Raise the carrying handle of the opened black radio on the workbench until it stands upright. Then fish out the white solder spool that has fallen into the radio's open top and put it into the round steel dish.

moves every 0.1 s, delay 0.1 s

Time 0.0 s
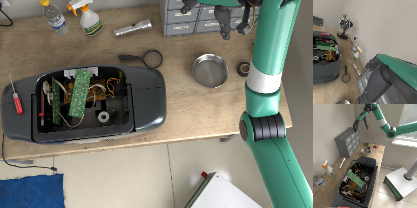C575 R531680360500600500422500562119t521486652i530630654m506630655

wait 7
Ri498500500m500490500
Ri496500500m500463493
Ri493500499m501436468
Ri494500499m502442450
Rm504468451
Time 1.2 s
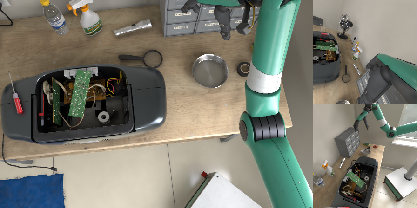C575 R531680360500600500422500562101t521486652i525629653m505587643

hold
Rm500498489
Rm500499496
hold
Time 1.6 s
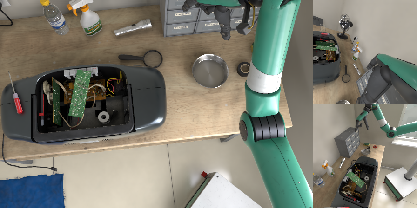C575 R531679360500600500422500562086t521486652i522629653m509555595

Rt500502501i499491502
R497502497500501503500t500507501i499485502
R493505494500502507500t500512501i500483501
R490507491500504511500t500513501i500487500
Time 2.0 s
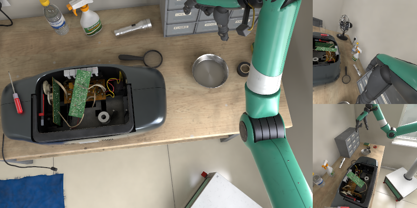C575 R530680360497600500422497563076t521490653i521617655m509554593

R487509487499505514500i500488500
R484512484499505516500i500487500
R481514483499505517500t500504498i500488500
R479515482498506517500t500509499i501488500
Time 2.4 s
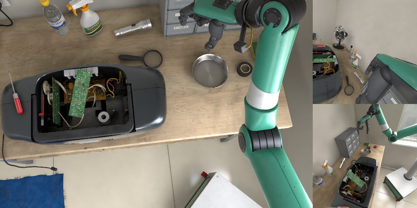C575 R523684354475597500429482568055t522502654i521600654m509554593

R478515481498506517500t500511500i500495500
R476517479498506517500t500512500i501495500
R474519478498507517500t500512500i500497500
R470520475497507516500t500511500
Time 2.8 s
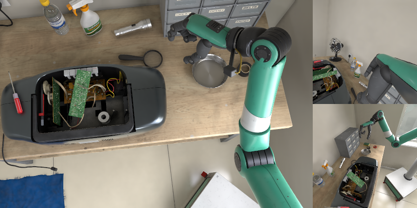C575 R512691345452588502443467576037t522516653i522591655m509554593

R468522473497507515500t500499500
R466523472497508514500t500503499i501494499m500500499
R464523471496508512500t500503500i500499500m500500501
R463522471495507509500t500505500i500501500m500500501
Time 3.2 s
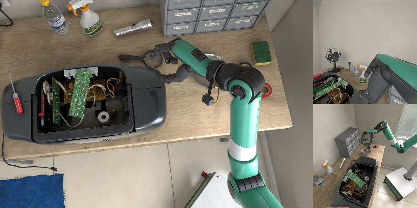C575 R496700333434575505461461583029t522522653i523587654m509554592

R463522471495507506500t500500501i500502500
R464522471495507504500t500505499i500495499m500500498
R464522471494506503500t500502500i500501500m500501500
R463521471493506502500t500504499i500499500
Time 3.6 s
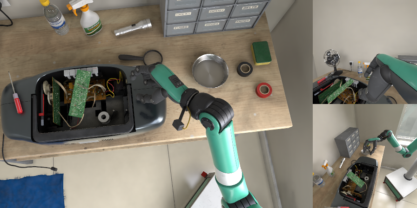C575 R480710320429570506473465590024t522526653i522586654m509554592

R463521471493506501500t500500501i500503501m500500501
R463521471493506500500
R463520472493505499500
R462520472492504497500
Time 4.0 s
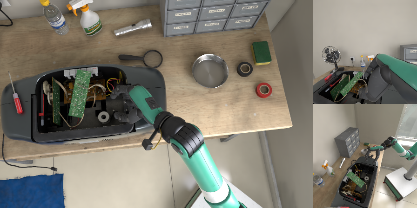C575 R463719307428570505482475595025t522527654i523589655m509554593

R463520473492504496500
R467518475492504496500
R472515479493503496500
R479510485495502496500
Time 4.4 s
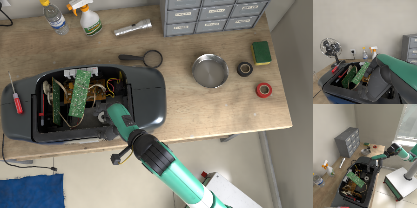C575 R448728296432574501488488598025t522527654i523589655m509554593

R486507489496501496500
R492503494
R497501498
hold
